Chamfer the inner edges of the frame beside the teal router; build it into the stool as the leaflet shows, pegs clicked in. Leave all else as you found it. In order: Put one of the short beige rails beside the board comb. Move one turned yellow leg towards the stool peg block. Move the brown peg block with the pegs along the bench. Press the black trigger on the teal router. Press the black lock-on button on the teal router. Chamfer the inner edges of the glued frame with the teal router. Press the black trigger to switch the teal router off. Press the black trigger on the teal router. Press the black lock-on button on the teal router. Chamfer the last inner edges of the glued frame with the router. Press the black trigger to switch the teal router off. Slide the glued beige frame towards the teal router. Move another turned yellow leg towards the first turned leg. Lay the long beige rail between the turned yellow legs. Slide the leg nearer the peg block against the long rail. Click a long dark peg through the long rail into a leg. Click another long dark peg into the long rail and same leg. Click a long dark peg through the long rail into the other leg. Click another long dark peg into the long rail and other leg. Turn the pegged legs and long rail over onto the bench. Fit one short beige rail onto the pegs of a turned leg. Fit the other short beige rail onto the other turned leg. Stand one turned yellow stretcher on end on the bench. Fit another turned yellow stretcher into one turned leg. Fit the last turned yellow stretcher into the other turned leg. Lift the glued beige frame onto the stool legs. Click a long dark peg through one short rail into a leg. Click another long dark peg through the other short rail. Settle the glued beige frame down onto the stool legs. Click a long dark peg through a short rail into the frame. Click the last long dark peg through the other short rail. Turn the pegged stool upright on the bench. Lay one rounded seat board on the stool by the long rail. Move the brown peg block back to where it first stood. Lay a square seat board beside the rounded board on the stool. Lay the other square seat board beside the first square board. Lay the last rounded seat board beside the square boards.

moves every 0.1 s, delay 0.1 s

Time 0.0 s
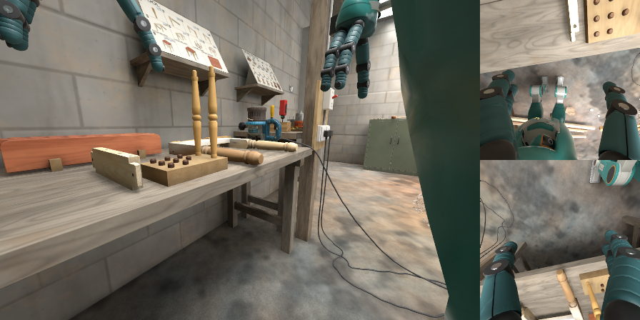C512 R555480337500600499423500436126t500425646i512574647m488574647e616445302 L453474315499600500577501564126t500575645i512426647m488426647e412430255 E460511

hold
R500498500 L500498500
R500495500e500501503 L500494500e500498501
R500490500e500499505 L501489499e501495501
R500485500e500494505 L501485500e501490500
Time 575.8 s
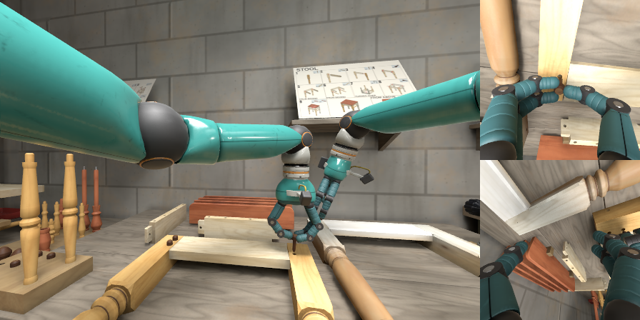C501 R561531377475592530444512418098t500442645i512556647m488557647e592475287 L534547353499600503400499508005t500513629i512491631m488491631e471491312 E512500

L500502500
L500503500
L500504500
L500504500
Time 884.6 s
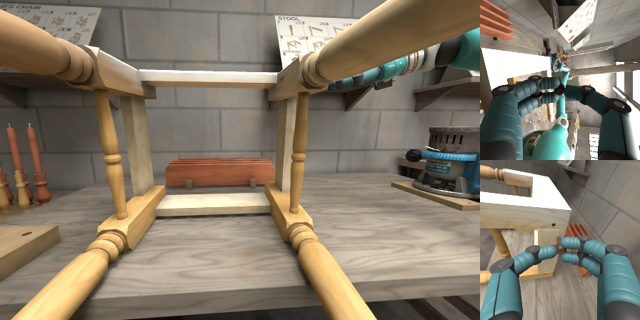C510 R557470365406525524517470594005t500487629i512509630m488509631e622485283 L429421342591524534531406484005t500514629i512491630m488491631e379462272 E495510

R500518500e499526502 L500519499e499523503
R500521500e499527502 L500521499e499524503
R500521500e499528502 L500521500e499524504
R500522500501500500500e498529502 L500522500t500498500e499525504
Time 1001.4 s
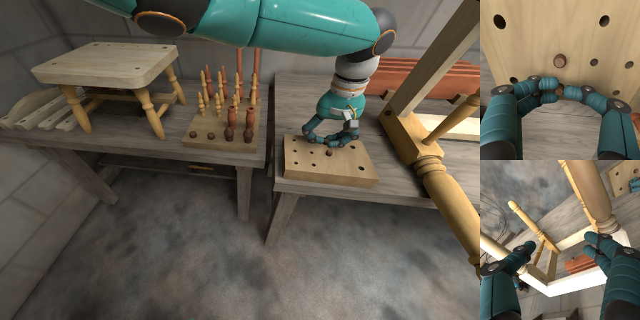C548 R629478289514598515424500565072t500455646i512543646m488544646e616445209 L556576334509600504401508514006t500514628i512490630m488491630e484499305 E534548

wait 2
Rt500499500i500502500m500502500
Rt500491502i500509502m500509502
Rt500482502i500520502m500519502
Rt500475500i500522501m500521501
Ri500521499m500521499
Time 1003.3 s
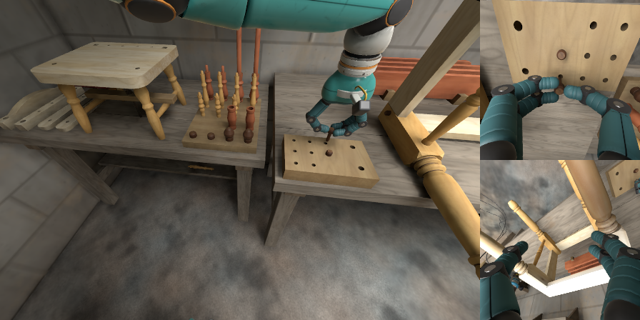C548 R629478289514598515425500566091t500443646i512552647m488550647e616445209 L556565334509600504401509513006t500514629i512491631m488491631e481496309 E534548

R475498512501508501500t500507500i500489494m500488491 L491451504491481496500e480486518
R471498514501509501500t500508500i500488488m500487485 L489448505490479495500m500502499
R470499514501510501500t500509497i500488486m500489488 L490446504489478495500
R470499514501511501500t500509494i500489490m500490493 L489446504488477495500
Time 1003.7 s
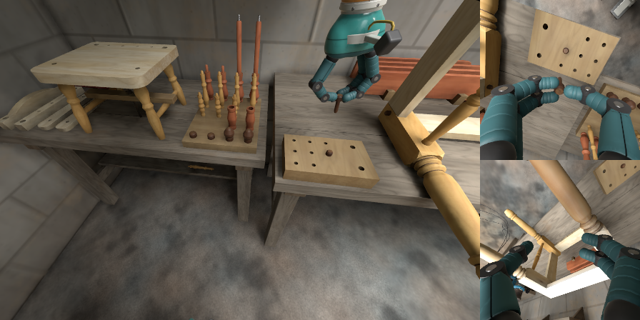C548 R618477294514598514433498575066t500452646i512536638m488533635e614445214 L552543336517598494403516483006t500514629i512491631m488491631e473491316 E534548

R469500514500510501500t500509490i500490495m500490498e490490516 L488448505488477495500
R467502515500510501500t500513486i500490498m500494499e489488516 L485451506488477495500
R465503516501511502500t500511490i500494499m500495500 L482453506489477495500
R464506516502511502500t500508494i500494500m500496500 L479457506489477495500
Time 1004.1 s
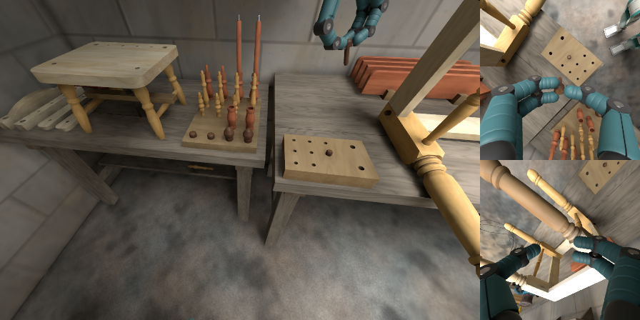C548 R603477300514598512447497584040t500467633i512524631m488524631e609442222 L547520338529595485417517447006t500514629i512491631m488491631e464487322 E534548

R462508516501512501500t500505498i500496500 L476459507488476494500
R459510517501513502500t500505500 L473462508488475494500
R456513519502514502500t500505500 L468465509487475494500
R454516519502515502500 L466469510487475494500e464499502
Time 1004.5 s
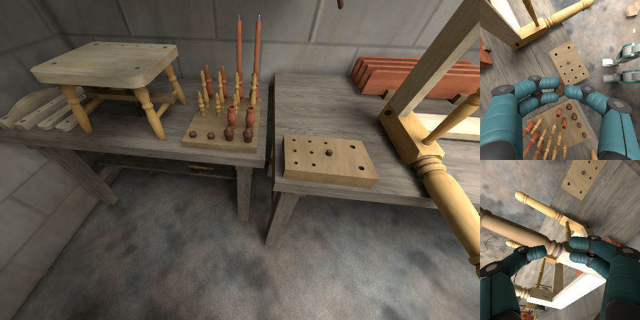C548 R585481308513599511464494593029t500474629i512520631m488520631e603443232 L536501341544588483444512418006t500514629i512491631m488491631e452486325 E534548

R455519518501515502500t500505499i500497499m500497499 L464472510488475495500
R458521518501514502500t500501500i500499500m500499500 L462473510488475495500
R463526516502514502500t500503499i500497499m500497499e479510520 L463477510488476494500
R467530514502514502500t500501500i500501500m500501500 L464476510488477494500
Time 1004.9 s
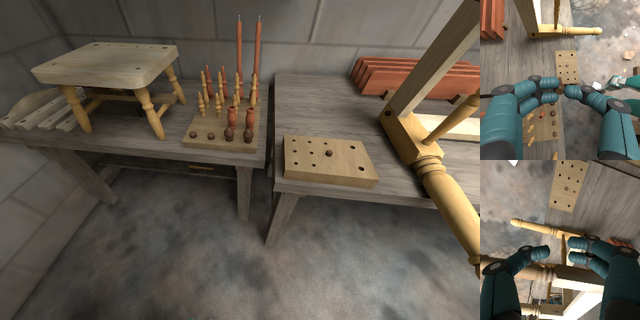C548 R566491316512599509486493599023t500478629i512518630m488519630e592448244 L520489345558581487480498402006t500514629i512491631m488491631e435486325 E534548

R475534512502513502500 L474482507491484496500
R481540510501513502500 L489492503496492499500
R488546508501512502500 L499499501499498500500
R495549506502511502500i500501500
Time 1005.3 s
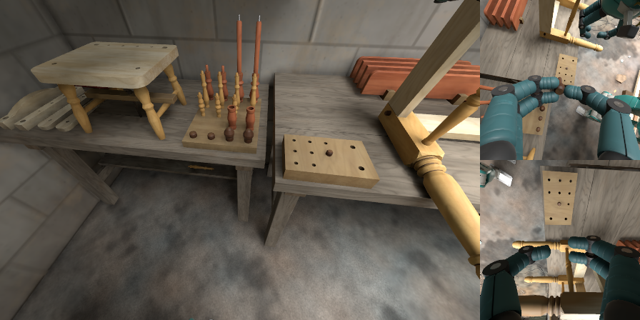C548 R555507321510599507507492599023t500479629i512519630m488519630e584455250 L511483348564577491500489401006t500514629i512491631m488491631e425486323 E534548

R499552505502511502500
R501555504501511502500
R502556503501511502500
R502556502501510502500
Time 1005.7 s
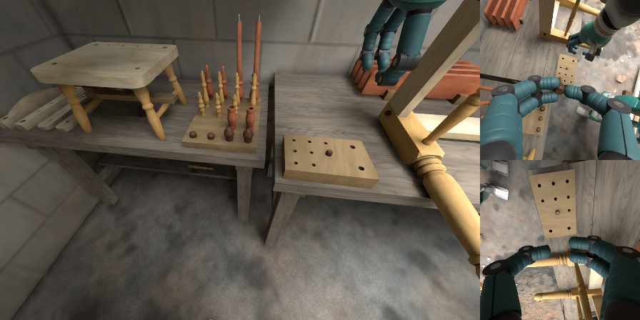C548 R555531323509599506525492596024t500479629i512519630m488519630e581468251 L511483348564576491500489401006t500514629i512491631m488491631e425486323 E534548

R502556502501507501500
R502556501
R500550500
R500539500
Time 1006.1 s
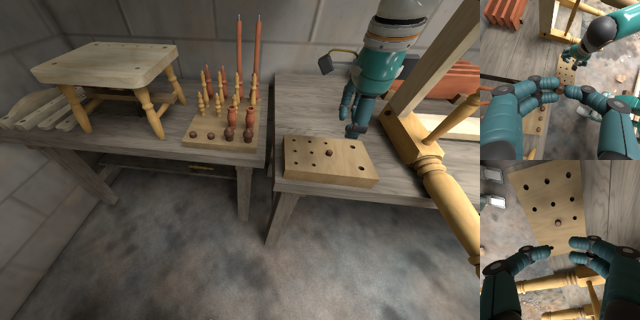C548 R556556323508600506534492594024t500479629i512519630m488519630e576482251 L511483348564576491500489401006t500514629i512491631m488491631e425486323 E534548

R500525500
hold
R500502500
hold
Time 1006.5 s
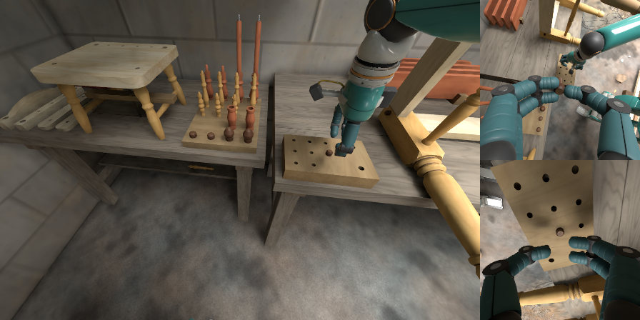C548 R556565324508599506534491594024t500479629i512519630m488519630e571488250 L511483348564576491500489401006t500514629i512491631m488491631e425486323 E534548

R500500500
R500502500
R500507501
R501513501
R501516501
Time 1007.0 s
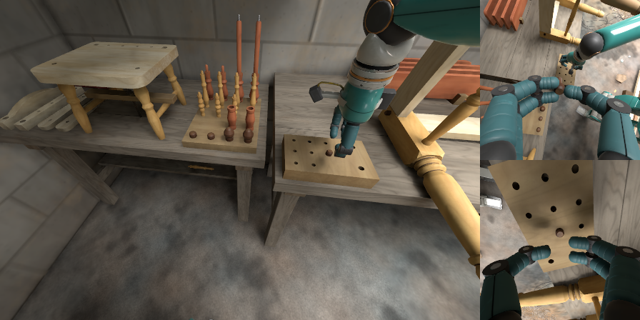C548 R556566324508599507534491594024t500479629i512519630m488519630e571489250 L511483348564576491500489401006t500514629i512491631m488491631e425486323 E534548

R500516501
R500513501
R500510501
R501509500
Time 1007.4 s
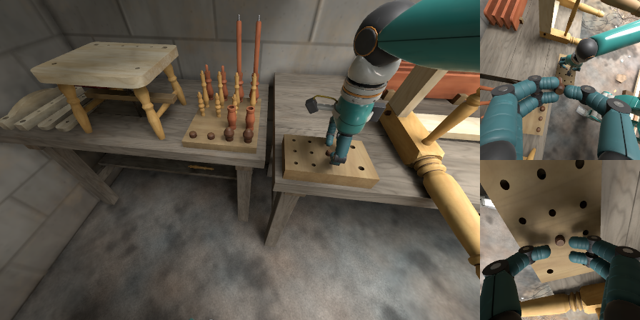C548 R556573324508599506534491594024t500479629i512519630m488519630e566492251 L511483348564576491500489401006t500514629i512491631m488491631e425486323 E534548

R500508500
R500506500
R500505500t500500501
Rt500500502
